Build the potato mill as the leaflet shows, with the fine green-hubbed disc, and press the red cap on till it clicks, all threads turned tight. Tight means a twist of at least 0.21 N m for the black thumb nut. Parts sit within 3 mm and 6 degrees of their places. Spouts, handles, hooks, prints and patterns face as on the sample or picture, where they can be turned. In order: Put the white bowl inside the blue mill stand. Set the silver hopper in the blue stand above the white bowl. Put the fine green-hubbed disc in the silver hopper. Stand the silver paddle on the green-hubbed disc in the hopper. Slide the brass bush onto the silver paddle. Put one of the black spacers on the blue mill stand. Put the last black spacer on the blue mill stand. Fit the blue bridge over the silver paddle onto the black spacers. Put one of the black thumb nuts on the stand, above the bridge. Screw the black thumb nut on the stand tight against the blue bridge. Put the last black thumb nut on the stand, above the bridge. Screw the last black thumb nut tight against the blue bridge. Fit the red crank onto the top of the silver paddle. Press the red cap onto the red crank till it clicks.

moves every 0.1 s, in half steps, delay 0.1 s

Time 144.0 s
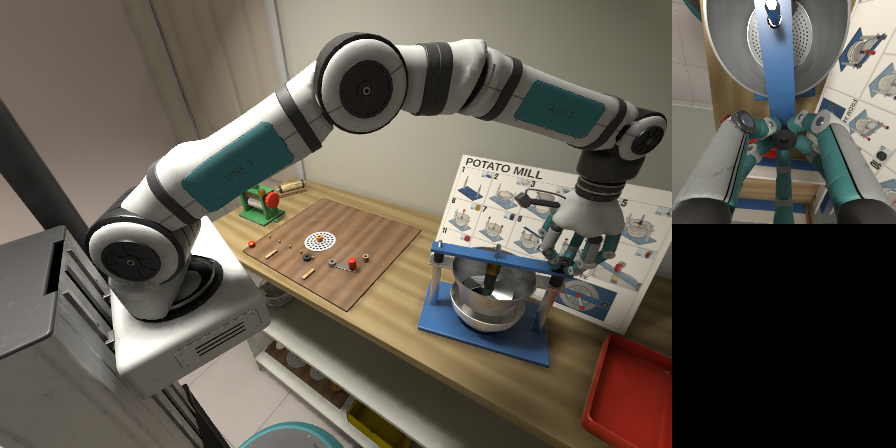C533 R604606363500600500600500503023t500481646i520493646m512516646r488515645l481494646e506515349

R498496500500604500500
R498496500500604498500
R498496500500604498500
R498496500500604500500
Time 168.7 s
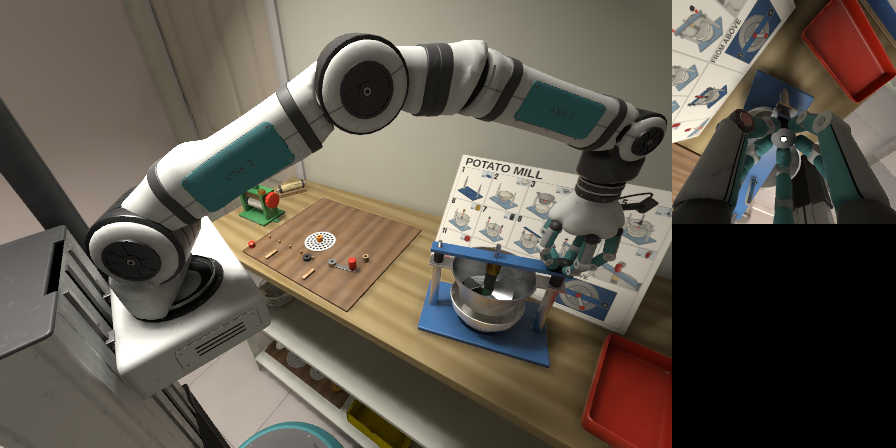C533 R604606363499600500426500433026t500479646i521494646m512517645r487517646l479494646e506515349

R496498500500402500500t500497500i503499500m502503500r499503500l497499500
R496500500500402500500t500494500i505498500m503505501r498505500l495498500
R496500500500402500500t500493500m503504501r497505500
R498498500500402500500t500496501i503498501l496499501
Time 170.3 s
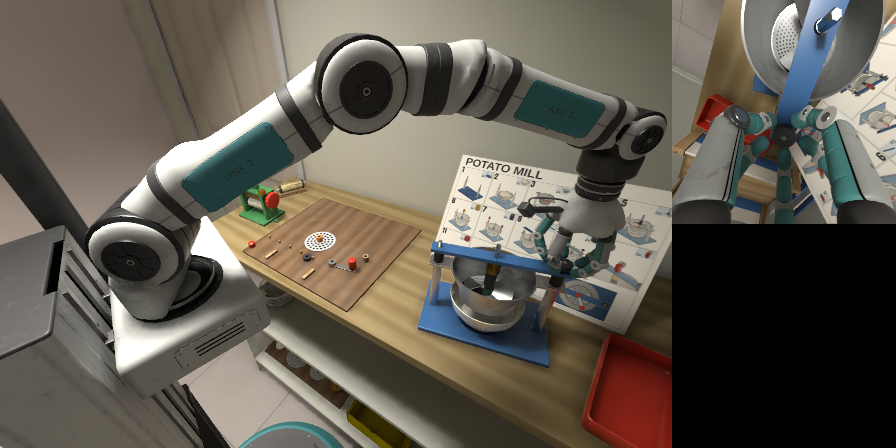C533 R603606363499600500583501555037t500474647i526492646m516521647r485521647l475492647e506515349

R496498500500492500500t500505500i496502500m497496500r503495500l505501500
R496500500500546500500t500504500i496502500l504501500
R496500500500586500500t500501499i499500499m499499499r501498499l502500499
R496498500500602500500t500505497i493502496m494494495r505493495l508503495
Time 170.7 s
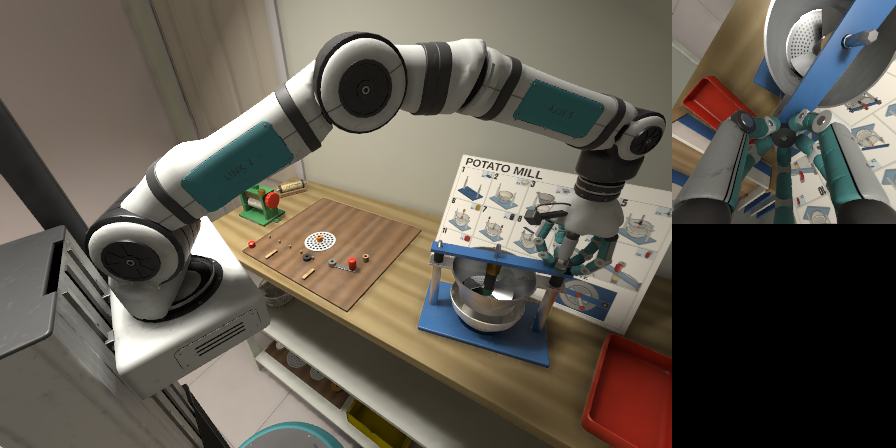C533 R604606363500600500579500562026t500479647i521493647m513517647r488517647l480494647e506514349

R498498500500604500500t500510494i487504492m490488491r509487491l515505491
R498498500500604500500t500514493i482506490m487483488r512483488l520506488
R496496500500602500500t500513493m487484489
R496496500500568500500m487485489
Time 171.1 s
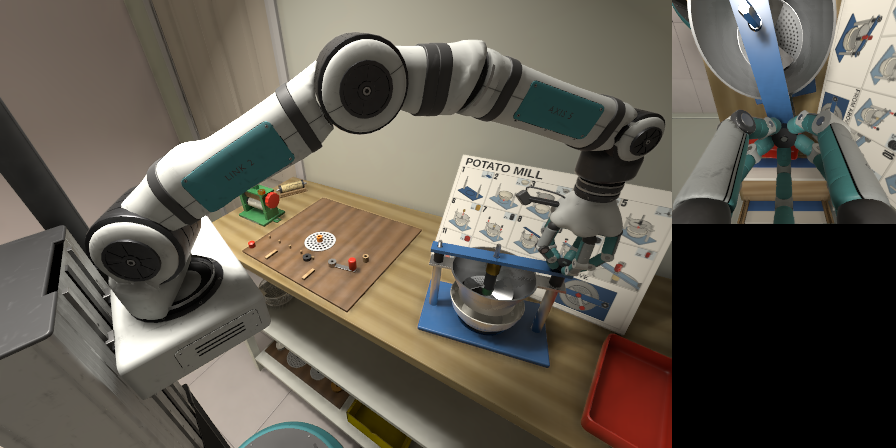C533 R604606363500600500599500488023t500481646i519494645m513515645r489515646l481494646e506515349

R498496500500526500500l519507489
Rt500509495i488503494m490489492r508488492l514506492
Rt500508496i490503495m490490493r508489493l513505493
hold
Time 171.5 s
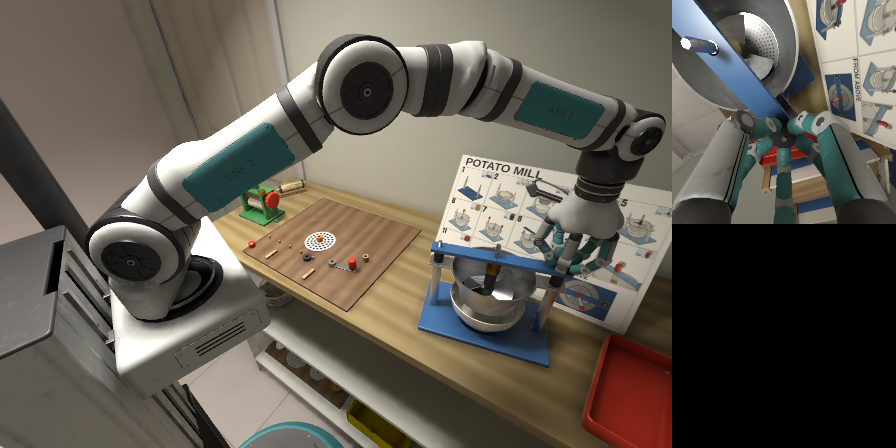C533 R603606363499600500591500459023t500481645i519494645m513515645r489515646l481494646e507515349

R496496500
R496496500500516498500
R496496500500558498500
R496496500500590500500
R498496500500602500500t500510495i487503494m489489492r509488492l515506492
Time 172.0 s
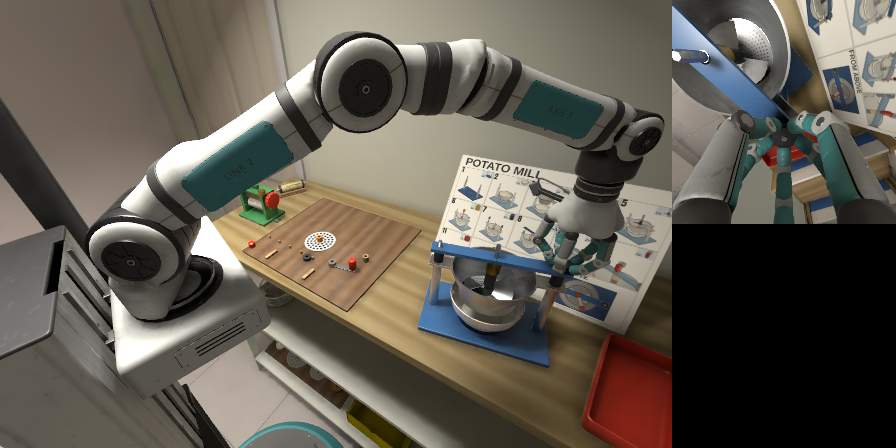C533 R603606363500600500581500442023t500481646i519494645m513516646r489516646l481494646e506514349

R498496500500604500500t500511494i485504492m487487490r510486490l517507490
R496496500500604500500t500513493i483504491m486485489r511484489l519507489
R496496500500598500500l519507488
R496496500500560498500
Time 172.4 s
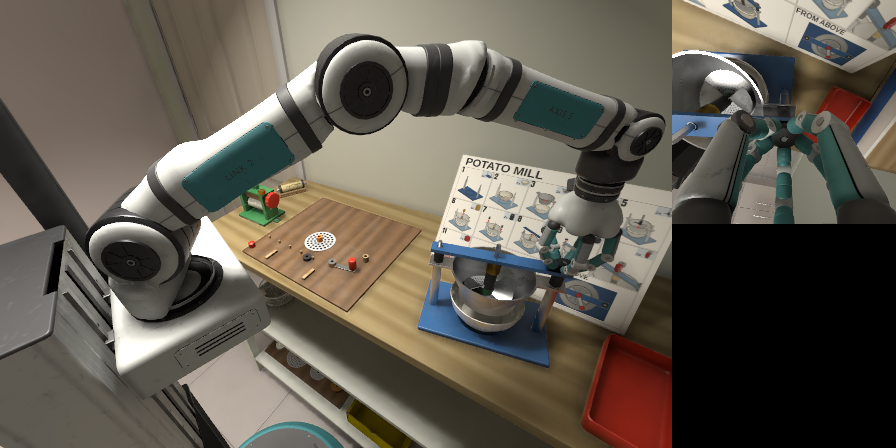C533 R603606363499600500517500401023t500481646i519494645m513516646r489515646l481494646e506515349

R496496500500520498500m486486489
Rt500510494i487503493m488488491r510487491l516507491
Rt500508496i490503495m489491493r508489493l513506493
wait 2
Ri489502494
R498498500
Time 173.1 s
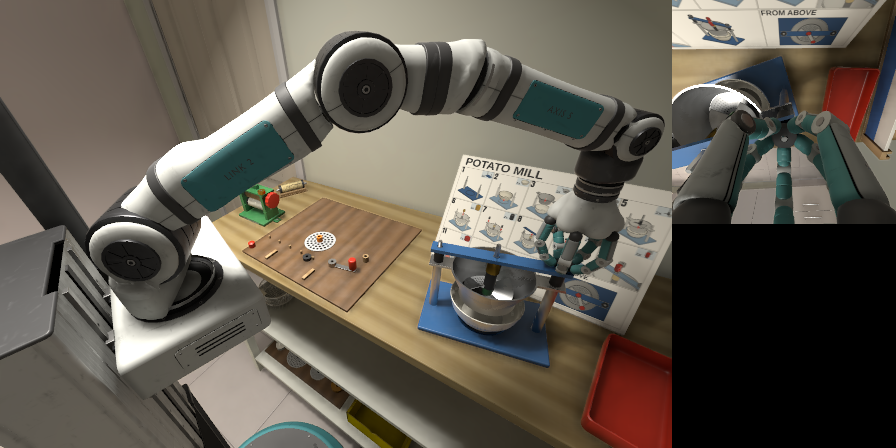C533 R603606363500600500490500400023t500481646i519494645m512516646r489515646l481494646e506514349

hold
hold
R498498500500542500500
R498498500500584500500
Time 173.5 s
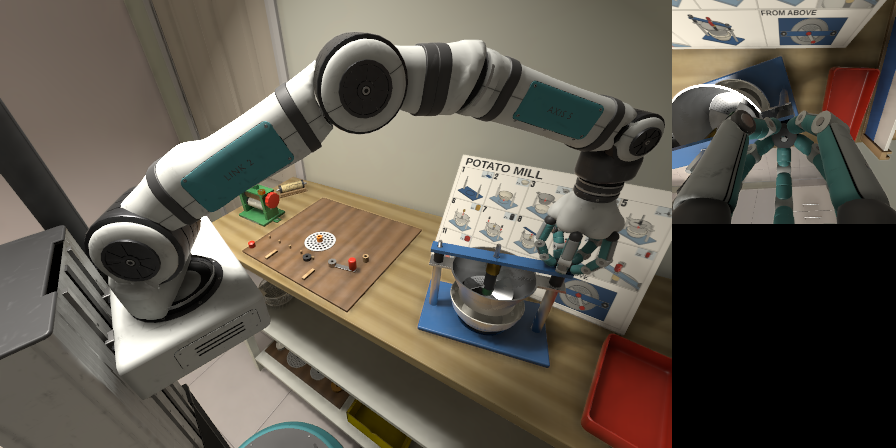C533 R603606363500600500486500401023t500481646i519494645m512516646r489515646l481494646e506515349

R496498498500596500500t500509495m489490492l514506492
R496496498500596500500t500511494i487503493m487488491r510487491l516507490
R496496500500598500500t500512494i485504492m486487490r511485490l518507489
R496496500500592500500t500513493i484505491m485486489r511484489l519507488
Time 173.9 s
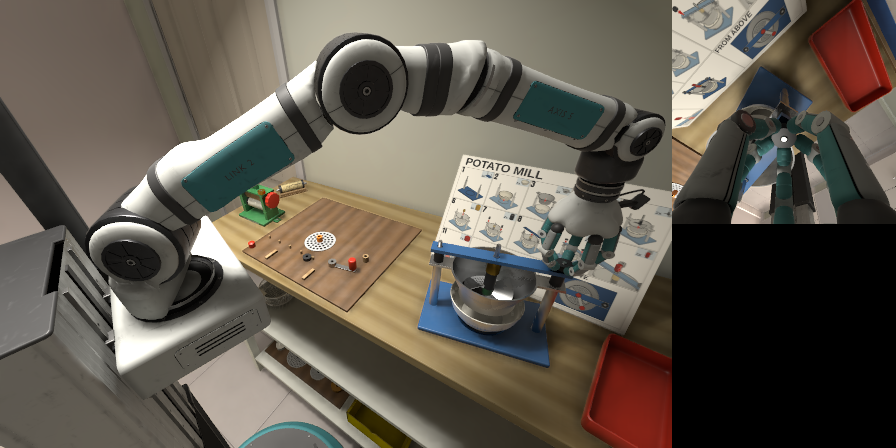C533 R604606363500600500424500435023t500481646i519494645m512516646r489516646l481494646e506515349

R496496498500558500500
Rt500508496i490503495m488491493r507489493l513505493
Rt500509495i489503494m488491492r508488492l514506492
Rt500511494i487504493m487489491r509487491l516507491
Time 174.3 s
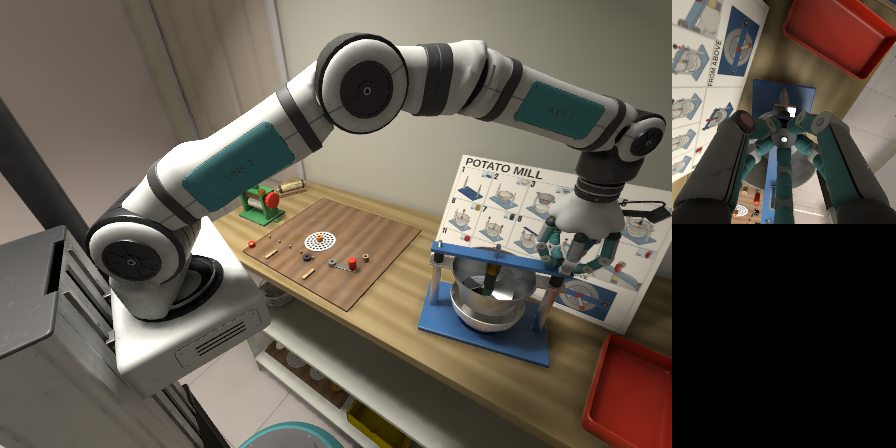C533 R604606363500600500406500465023t500481646i519494645m512516646r489515646l481494646e506515349

Rt500509495i489503494m489491493r508489493l513506492
Rt500503499i496501499m496497498r503496498l505502498
R496494500500492500500t500499500i501500500m501500500r500501500l500499500
R496494500500456500500m501501500l499500500
R498496500500418500500t500499500r500501500
R498496500500400498500i500499499m501501499r500501499l499501499
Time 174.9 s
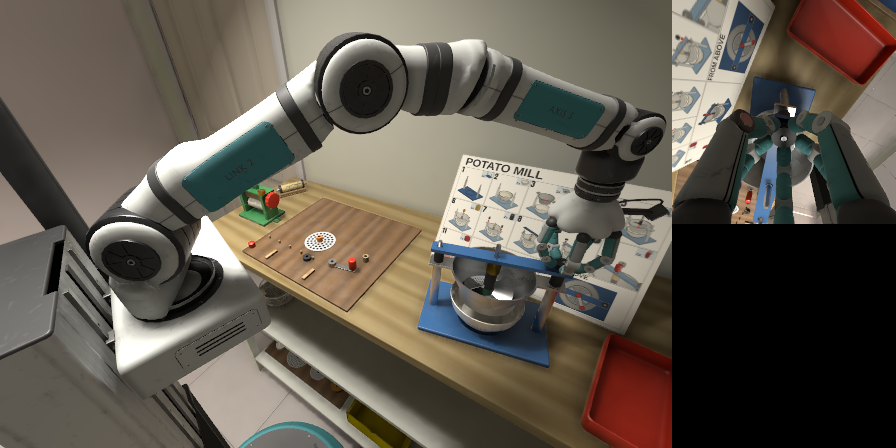C533 R603606363500600500412500452026t500479646i521494646m513517646r488517646l480492647e506515349

R496498500500396498500t500497499i502498499m502503500r499502499l497499499
R496498500500396500500t500494499i506497500m503505500r497505499l495498500
R498498500500396500500t500494500i505498501r496505500
R498498500500396500500t500496501m502504501r497504501l496499501
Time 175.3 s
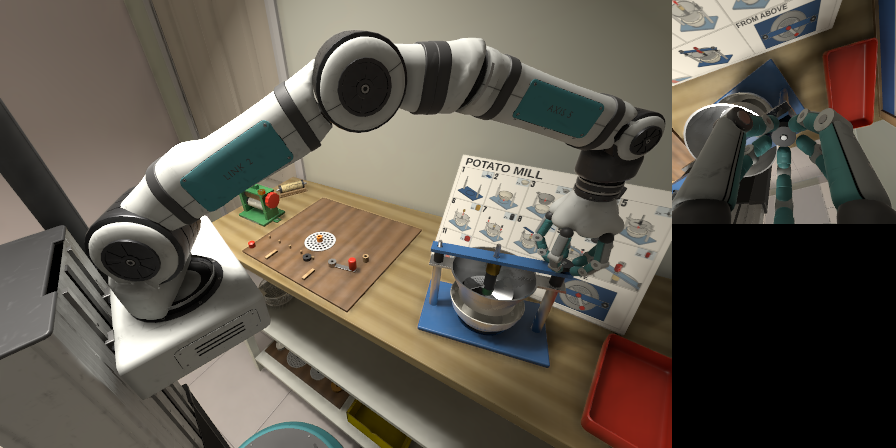C533 R603606363500600500471500404032t500476646i522493645m515519646r487519646l477492646e506514349

R496498500500396500500t500498501i502499501m500502501l499500500
R496498500500394500500t500503501i498501501m498498501r502498501l503501501
R498498500500394500500t500505500i497501500m497496500r502497500l504501500
R498500500500420500500t500505500i496502500r503496500l505502500
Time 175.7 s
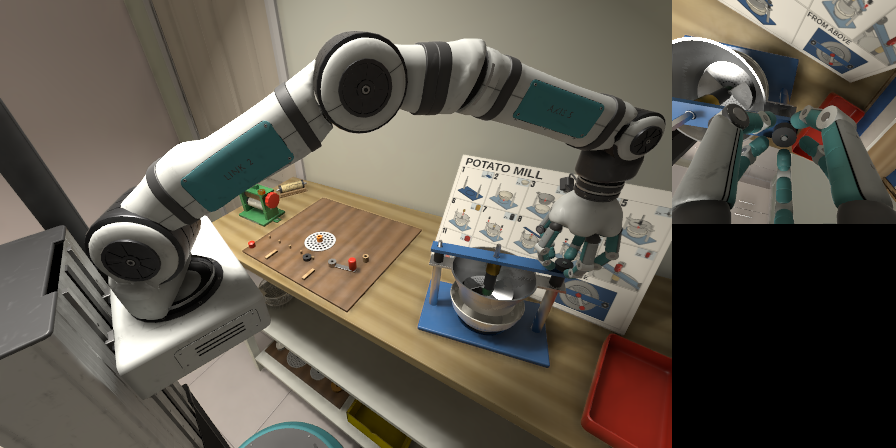C533 R603606363500600500548500412039t500472647i526491646m516522647r484522647l475492647e506514349

R496500498500462500500t500505500i496502500m497495500r503496500l506502500
R496500498500514500500t500505500i496501500m497496500r503496500
R498498500500566500500i496501500r503496500l503501500
R498498500500596500500t500504497i495502497m496495496r503495497l506502496
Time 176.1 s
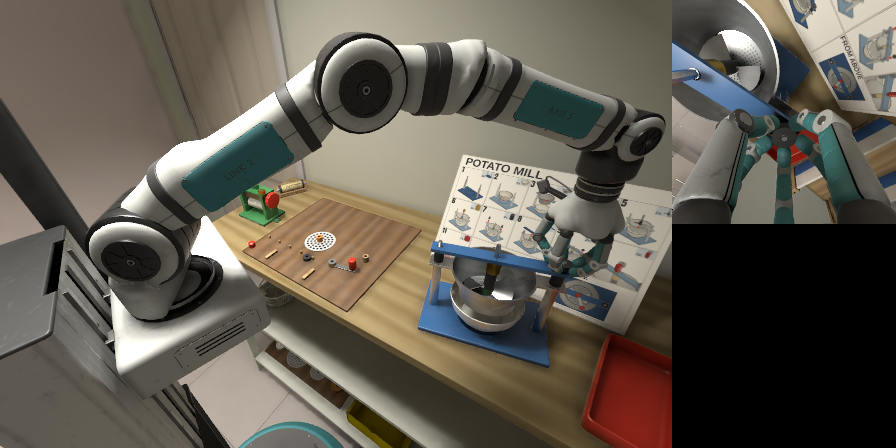C533 R603606362500600500572500431028t500478647i521493647m513517647r487518647l480494647e506515349

R498498500500604500500t500509494i487505492m491489492r508489492l514504491
R496498500500604500500t500512493i483507489m488485489r510485489l520504488
R496496500500604500500t500509496i487506493m490490493r507490493l516501492
R498494500500592498500t500508496i489506494m490491493r505490494l515500493
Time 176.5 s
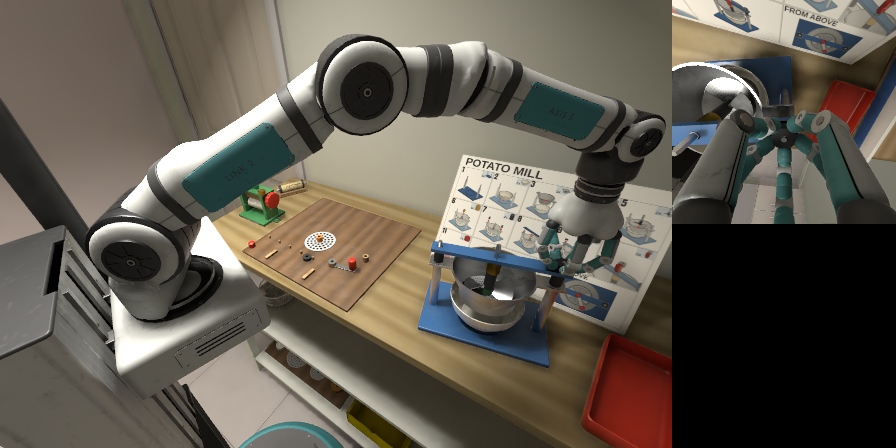C533 R603607363499600500505500400023t500480645i519493645m513515646r490516645l481496646e506515349

R498494500500552498500i488506493m489491493r505490494l516499492
R498494500500516500500t500510495i486507492m487490492r506488493l518499491
Rt500512494i484508490m486488490r507486491l520499489
Rt500512493i483509489m485487489r508485490l522499488
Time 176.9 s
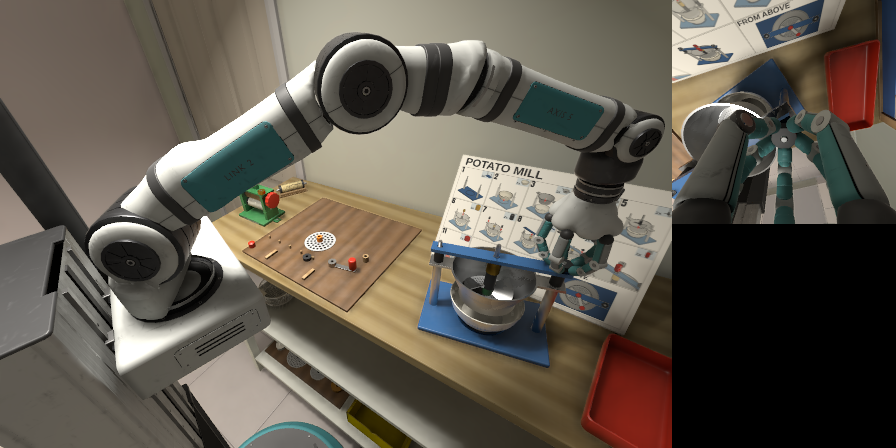C533 R603607363500600500463500407023t500480646i519493645m513514646r490516645l481496646e506515349

R498494500500514498500m485488489
R498494500500554498500l522498488
R498494500500580500500m484488489l522497488
R498494500500554500500
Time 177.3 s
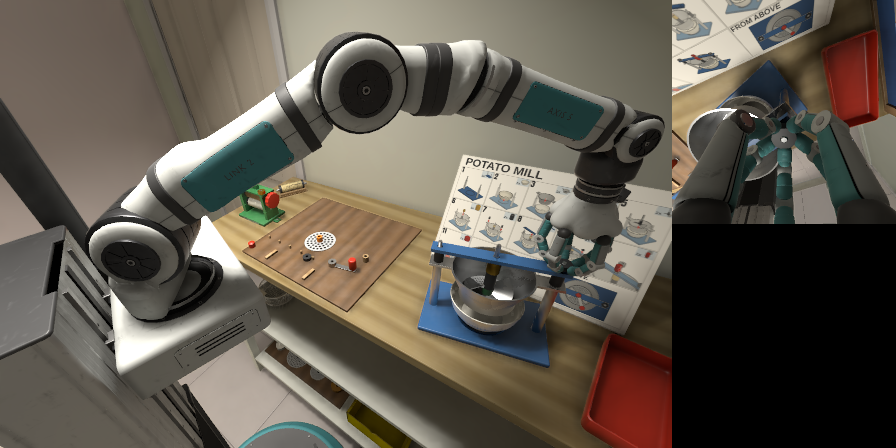C533 R603607363500600500448500415022t500481645i519493645m513514646r490516645l481496646e506515349

R498494500500520500500
Rt500512494i484510490m483489489r506484491l523496488
hold
Rt500508496i488507493m489491493r504489494l517498492
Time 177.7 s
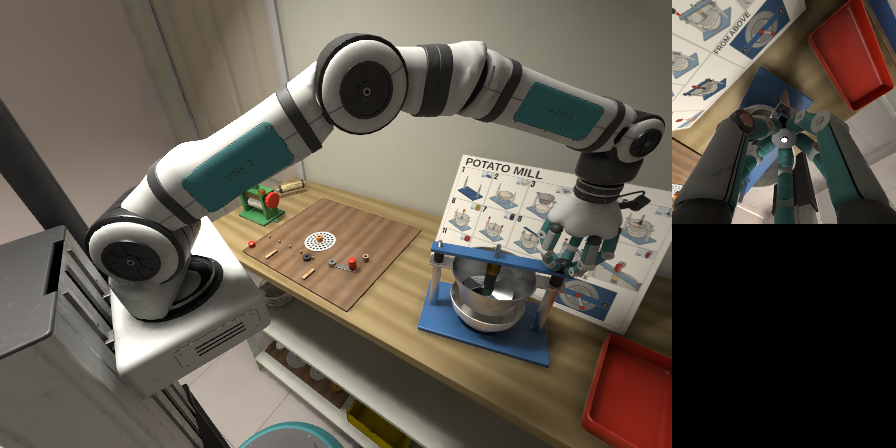C533 R603607363500600500429500430022t500481645i519492645m514514646r491516645l481496646e506515349

Rt500503499i496502498m496498498r501497498l505499498
R498492498t500499500i501500500m500501500r500501500l499500500
hold
Rm500501500r500500499
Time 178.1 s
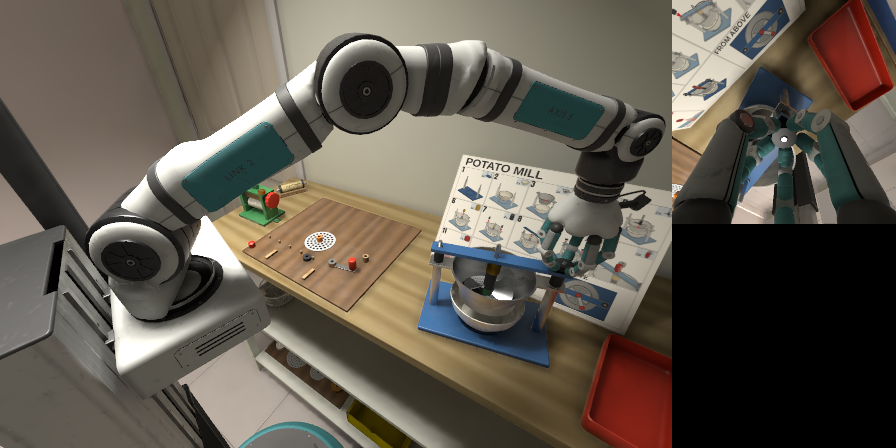C533 R604606363500600500429500430026t500479646i520492646m515515646r490518646l479497646e506515349

Rt500499499i501500499r500500499l500499499
Rt500497499i503499500m502502499r498502499l498498499
Rt500495500i504498500m502503500r497503500l497498499
Rt500497500i503499500m502503500r498503500l497498499
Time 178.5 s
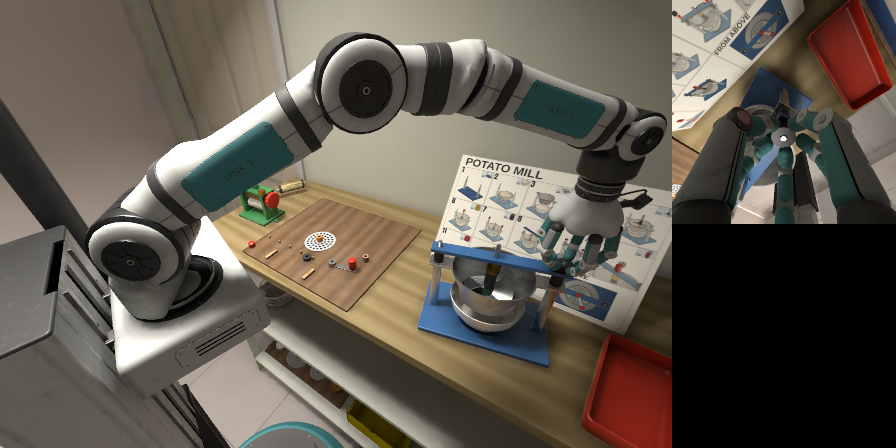C533 R604606363500600500428500430029t500477645i521492645m515516646r489519645l477495646e506515348

Ri502500500m502503500r498502500l497498500
Rt500499501i502500501m500503501r498502501l498498501
Rt500498501i502500501m500503500r497501501l498498501
Ri502500501m499503501
Ri502500501r498501501
hold
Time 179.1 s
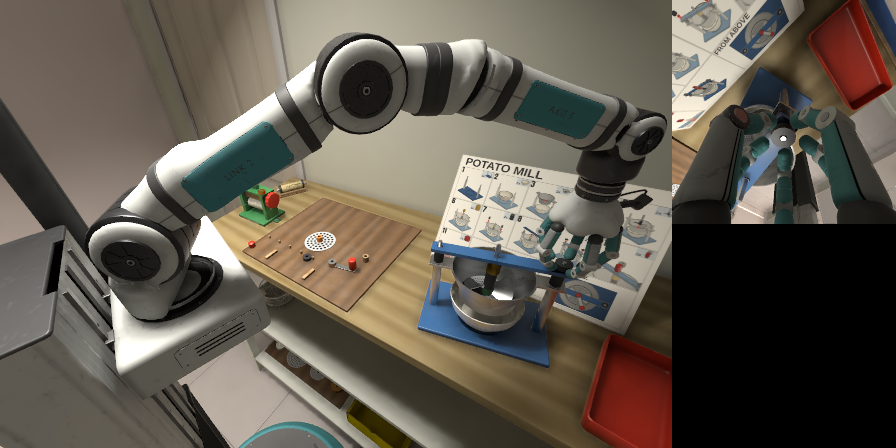C533 R604606362500600500428500430038t500473646i525491646m516521646r484522646l474492646e506515349

Rt500499500m500501500
Rl500499500
hold
R498500500
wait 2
R496494500
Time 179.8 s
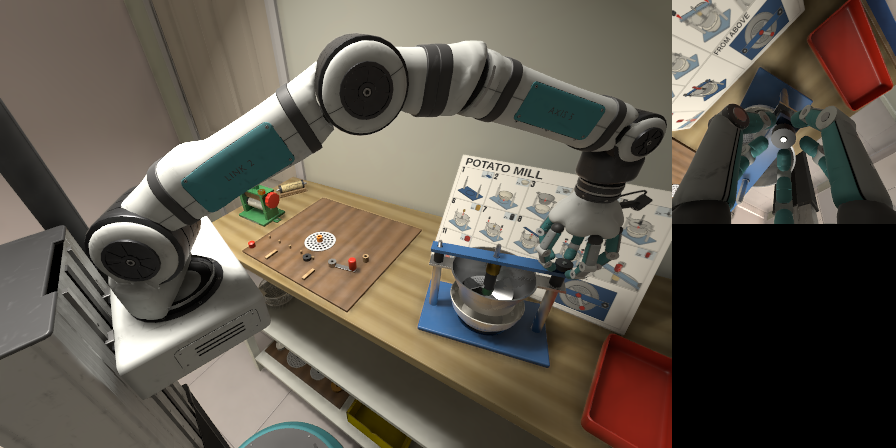C533 R604606363500600500428500430040t500472646i526491647m516523647r484522646l474491646e507515349

R496482500
R492466501500496500500t500499500i502500500m501501500r499501500l498500500
R470452515500488500500
R442446530500480500500r499501500
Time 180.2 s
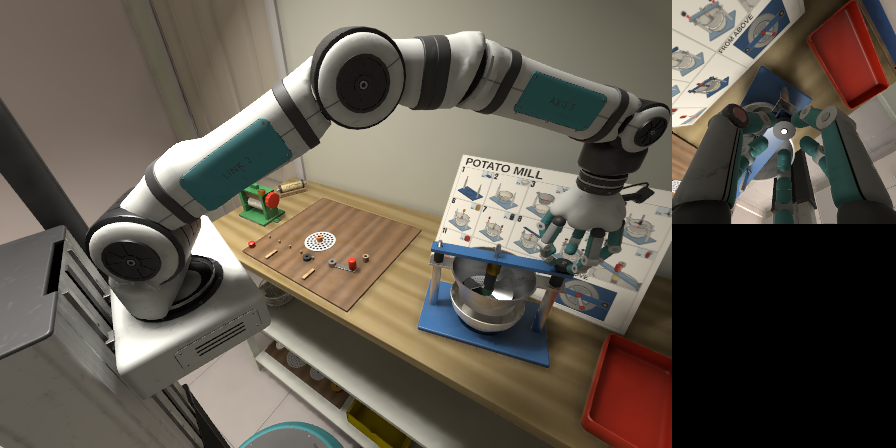C533 R603602363500600500430500429041t500471646i527491647m517523647r484523646l473491646e506513349

R418456543500476500500
R403474551500476500500
R401488553500476500500
R401494551500478500500
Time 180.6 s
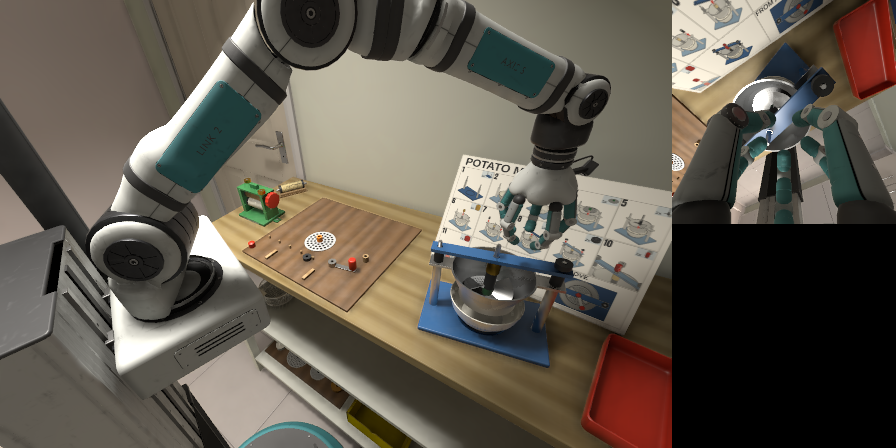C533 R585594373500600500444500417042t500471646i528491647m517524647r483524646l472491646e493497351

R401498551500480502500
R401502551500482502500
R401506551500482500500
R401508551500482500500
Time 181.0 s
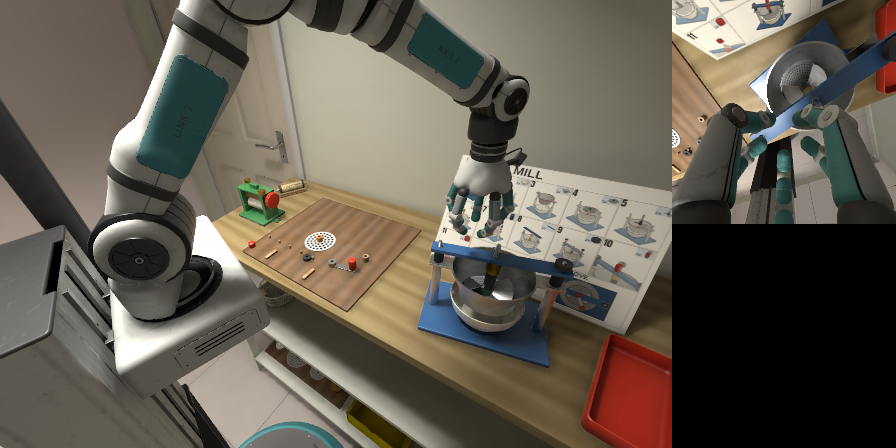C533 R563594384500600500457500410042t500471646i528491647m517524647r483524646l472491646e479485354

R402510549502482502500
R404512549502482502500
R406514549500482502500
R404516549500482502500
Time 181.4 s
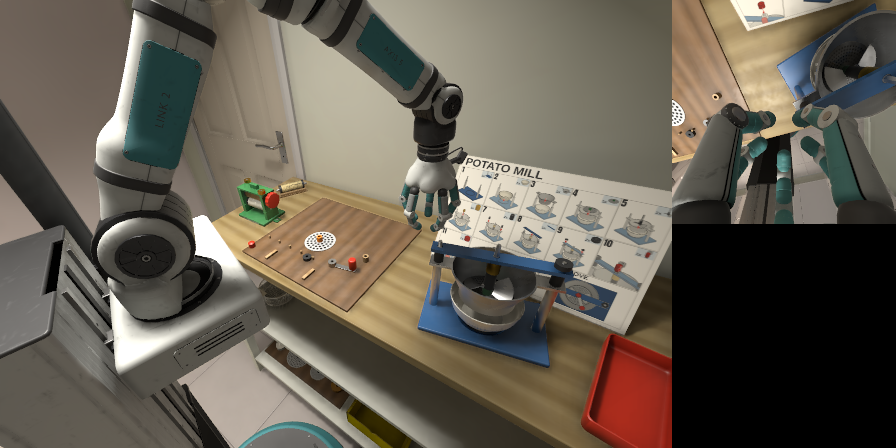C533 R542597396500600500470500405042t500471646i528491647m517524647r483524646l472491646e467478357

R404518549502482500500
R406520549502482500500
R406522547500482502500
R406524547500482502500
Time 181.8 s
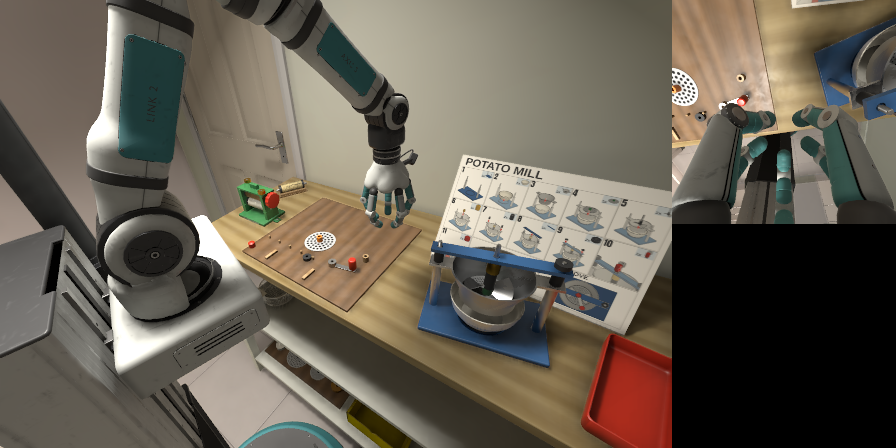C533 R521602408500600500484500401042t500471646i528491647m517524647r483524646l472491646e458475359

R406526547502482500500
R406528547502482500500
R408532546502482502500
R410534546502482502500
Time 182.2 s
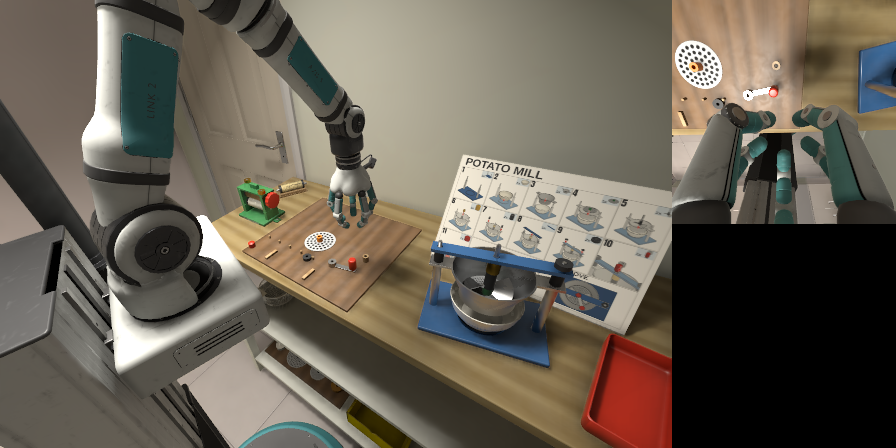C533 R500608419501600500498500400042t500471646i528491647m517524647r483524646l472491646e452474363

R410538544500482500500
R412542544500482500500
R415548542502480502500
R417552541502480502500
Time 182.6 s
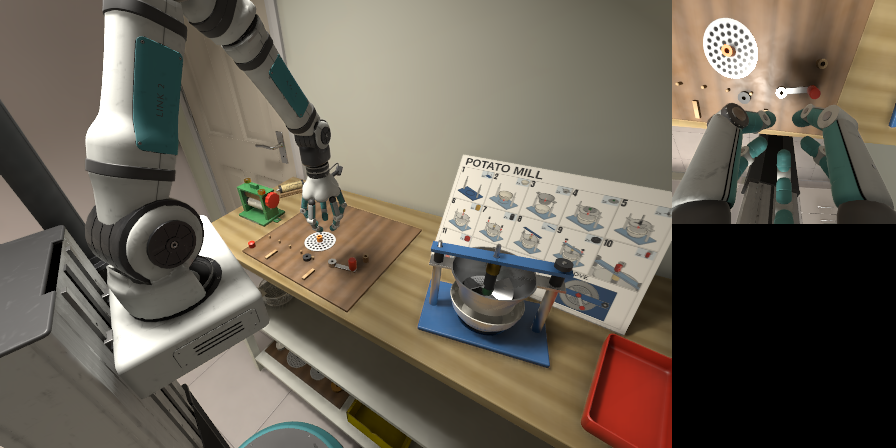C533 R480618430501600499512499401042t500471646i528491647m517524647r483524646l472491646e448476371

R423562537502480500500
R432568534502482500500
R451570522502484502500
R470566513502486502500
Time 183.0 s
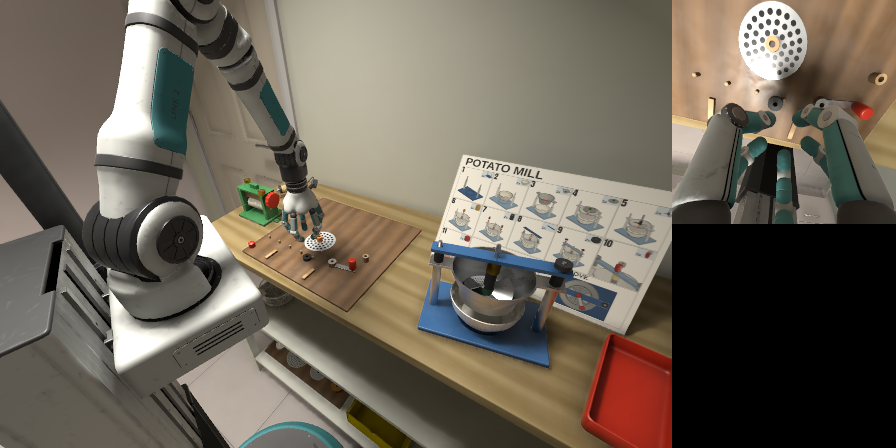C533 R464632438501600499526499404042t500471646i528491647m517524647r483524646l472491646e446483384

R487548505
R496528498502498500500
R500512496
hold
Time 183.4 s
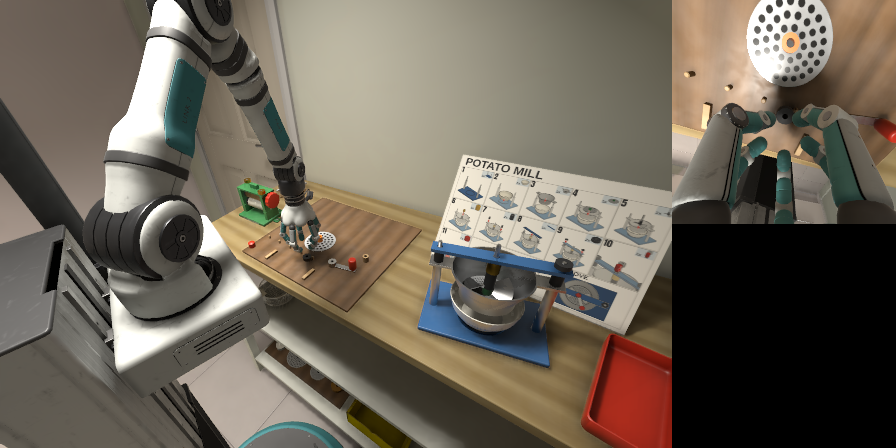C533 R461642440500600500531500405042t500471646i528491647m517524647r483524646l472491646e447489393

R500498496500500500500
hold
R500500498
R500508498
R502520498
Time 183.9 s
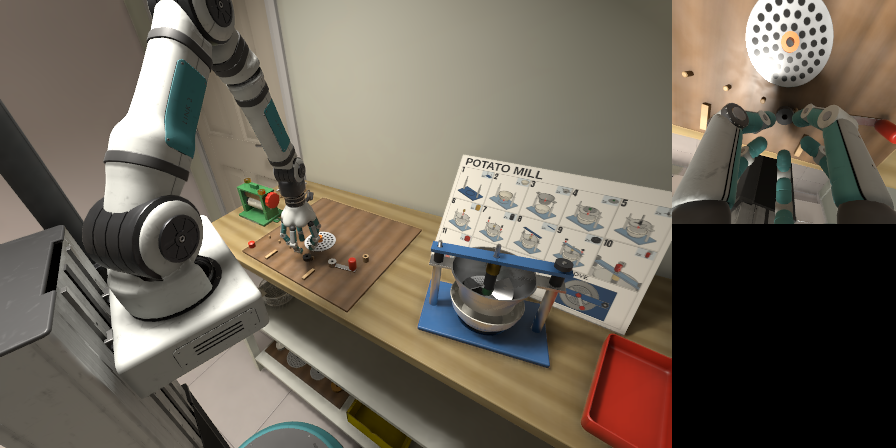C533 R462642440500600500531500405042t500471646i528491647m517524647r483524646l472491646e447489393

R502528498
R500532498
R498534498
R498534496
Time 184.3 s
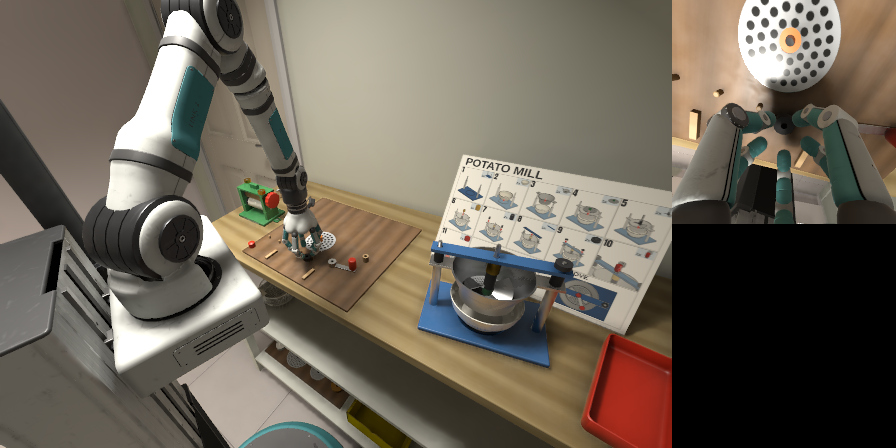C533 R462649440500600500531500405042t500471646i528491647m517524647r483524646l472491646e448494398

R500528496
R500520498
R500510498
hold
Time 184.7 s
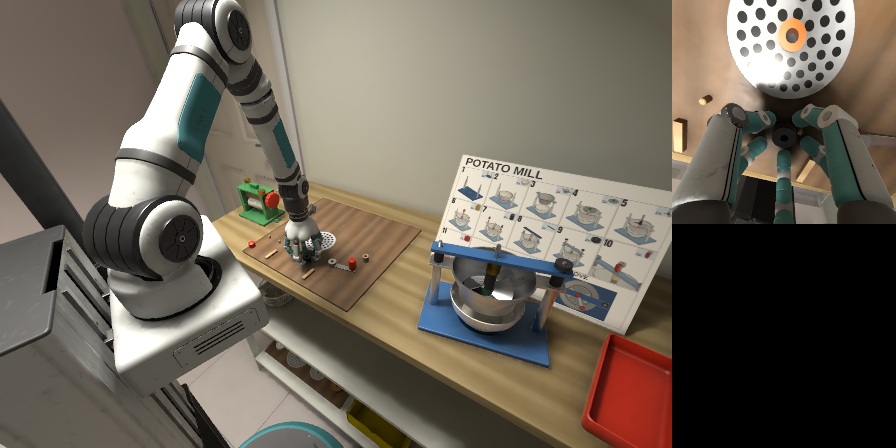C533 R462655440500600500531500405042t500471646i528491647m517524647r483524646l472491646e450498402

R498498496
Rt500501500i498500500m499499500r501499500l501500500
Rt500505500i495502500m497496500r503496500l504501500
R500498498t500508500i492503500m495493500r505493500l508502500
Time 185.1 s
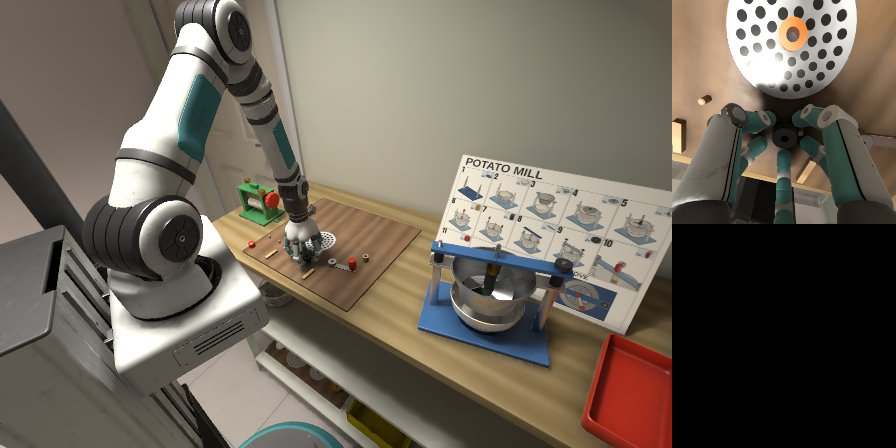C533 R462655440500600500531500405041t500471646i527491647m517523647r483523646l472491646e450499402

Rt500505500i495502500m497496500r503496500l510503500
Rt500504500i495502500m497496500r503496500l505501500
Rt500504500i496501500m497496500r503497500l504501500
Rt500503499i494502498m497495498r503496498l503501498
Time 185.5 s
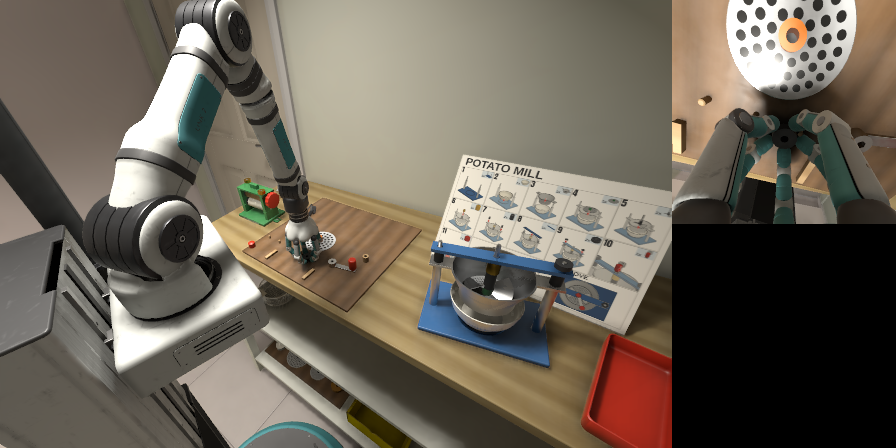C533 R462655440500600500531500405028t500478646i521493647m513518647r487518647l480493647e450499402

Rt500507496i489503494m493491494r507490494l510503494
Rt500511493i483506489m490486489r511485489l516505490
Rt500511494m490487490
Rm491487492r510487491
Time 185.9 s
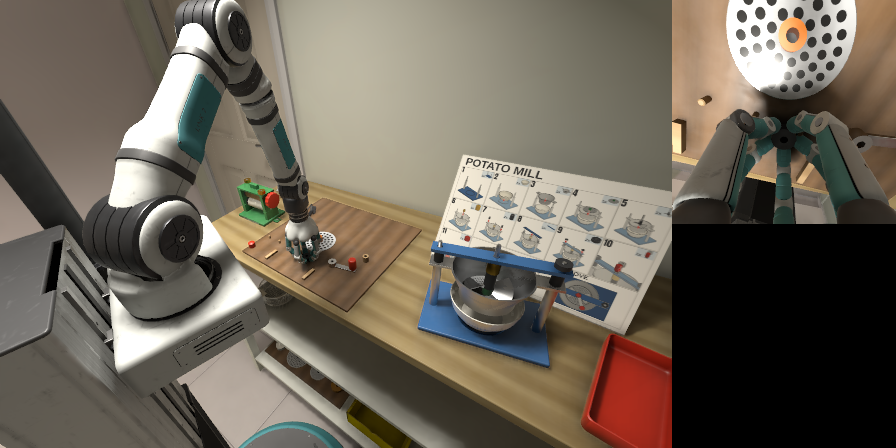C533 R462655440500600500531500405023t500480645i518493646m511515645r488516646l482494645e450499402

Ri485506491m491488492
hold
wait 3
R502498496t500508496i488505493m493490494r509489493l512504494
R503498494t500506497i490505495m495492496r507491495l509503496
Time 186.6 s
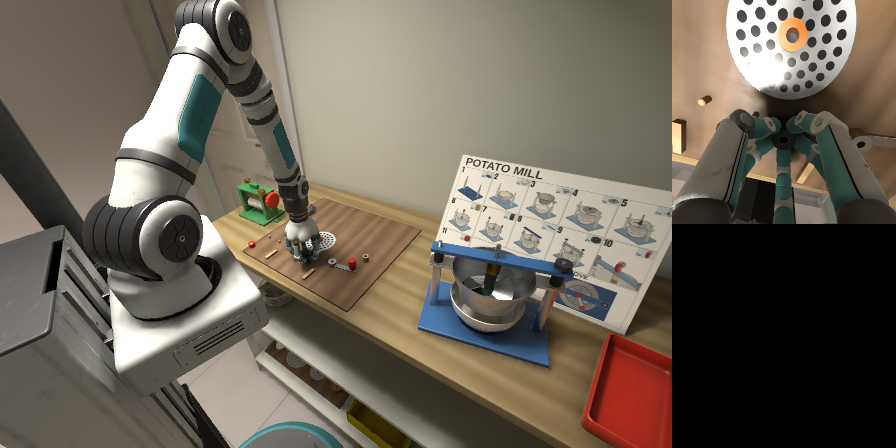C533 R462655440500600500531500405023t500480645i518493646m511516645r488516646l482494645e450499402

hold
Ri490505495m494492495r507491494
hold
R500496498
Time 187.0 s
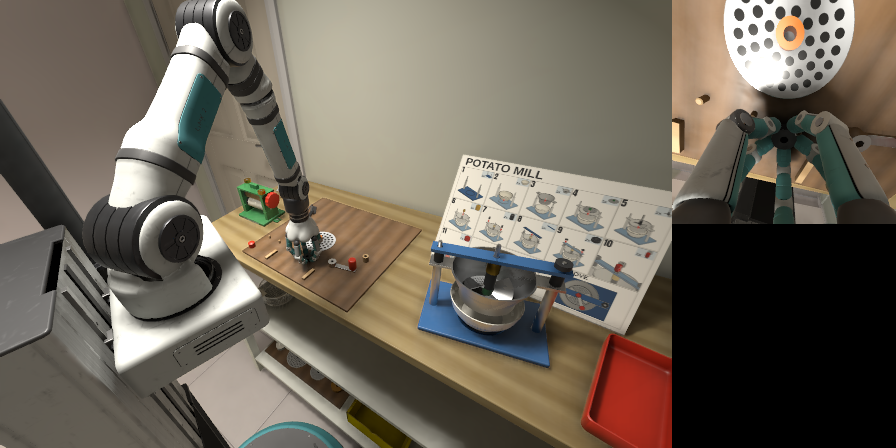C533 R462655439500600500531500405024t500480645i519494646m511516646r488516646l481494646e450499402

R500488498
R500474496500498500500
R509452491500492500500
R522434482500484500500
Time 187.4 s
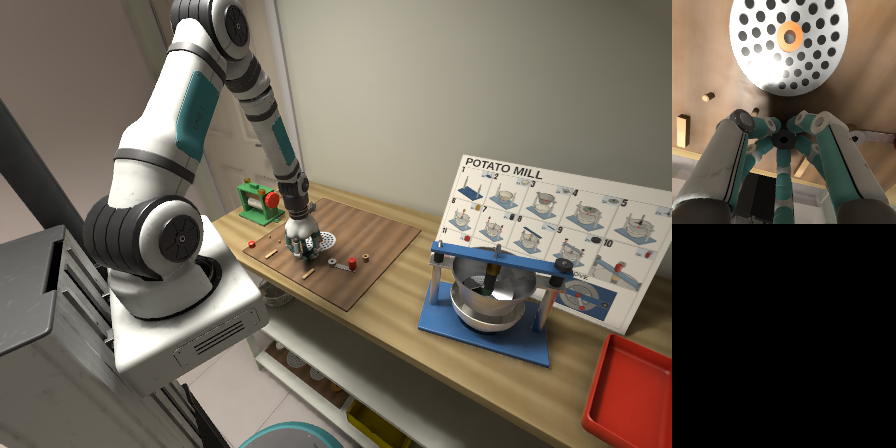C533 R463652439500600500533500405024t500480645i519494646m511516646r488516646l481494646e450497400

R542424471500480500500
R559424463500476500500t500507497i489505494m494491495r508490494l511502495
R570428456500476500500t500509496i487506493m493489494r509489493l512503494
R574434454500476500500t500510495i486506492m492488492r510487491l514504492
